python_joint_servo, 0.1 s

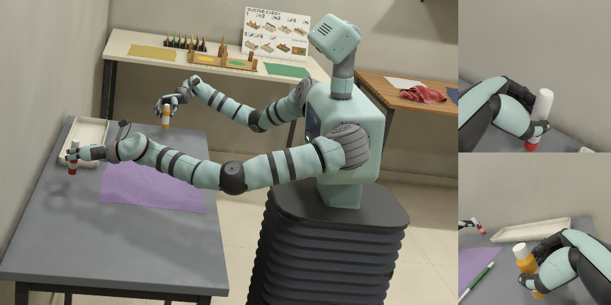R joints 27 45 22 72 126 -95 36, 537 -402 90, 0 90 -44, 100 0 0, 20, tips 13 23 104, 17 56 105, 3 56 105. L joints 72 19 -43 48 17 -36 134, 790 48 100, 59 -69 -42, -76 -65 0, 18, tips 13 -24 104, 18 -54 105, 3 -55 105. Torso joints 226. Base. Camera 583 1605 811, -13 -91 -38, -98 8 16
right.servo_j([0.479, 0.783, 0.383, 1.259, 2.200, -1.664, 0.623])
right.gripper.move(0.020)
right.move_thumb(0.013, 0.023, 0.104)
right.move_index(0.017, 0.056, 0.105)
right.move_middle(0.003, 0.056, 0.105)
left.servo_j([1.256, 0.337, -0.746, 0.839, 0.298, -0.634, 2.333])
left.gripper.move(0.018)
left.move_thumb(0.013, -0.024, 0.104)
left.move_index(0.018, -0.054, 0.105)
left.move_middle(0.003, -0.055, 0.105)
torso.move(0.226)
base.move(0.000, 0.000, 0.000)

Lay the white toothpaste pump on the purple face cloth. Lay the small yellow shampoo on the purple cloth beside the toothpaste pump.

right.servo_j([0.452, 0.785, 0.348, 1.410, 2.088, -1.614, 0.687])
right.gripper.move(0.006)
right.move_thumb(0.014, 0.035, 0.101)
right.move_index(0.017, 0.047, 0.102)
right.move_middle(0.003, 0.052, 0.103)
left.servo_j([1.256, 0.339, -0.745, 0.843, 0.300, -0.636, 2.332])
left.gripper.move(0.002)
left.move_thumb(0.014, -0.033, 0.102)
left.move_index(0.017, -0.048, 0.103)
left.move_middle(0.003, -0.052, 0.104)
